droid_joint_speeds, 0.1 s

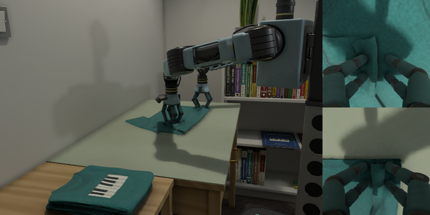R joints 72 47 -88 81 -101 76 23, 525 -272 21, 0 0 -100, -98 -21 0, 30, tips 19 -23 131, 19 23 131, -19 23 131, -19 -23 131. L joints 79 14 -100 68 -95 74 37, 527 48 21, 0 0 -100, 95 -33 0, 31, tips 18 23 131, 19 -24 131, -19 -23 131, -19 23 131. Torso joints 617. Base. Camera -179 1128 413, 56 -79 -25, -82 -57 -3

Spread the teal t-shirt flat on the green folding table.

[0.01, -0.10, 0.01, -0.17, 0.02, 0.01, -0.08, 0.73, 0.000, 0.000, 0.000, 0.000, 0.000, 0.000, 0.000, 0.000, 0.000, 0.000, 0.000, 0.000, -0.02, -0.14, 0.02, -0.26, 0.03, 0.01, -0.13, 0.74, 0.000, 0.000, 0.000, 0.000, 0.000, 0.000, 0.000, 0.000, 0.000, 0.000, 0.000, 0.000, 0.000, 0.000, 0.000, 0.00]
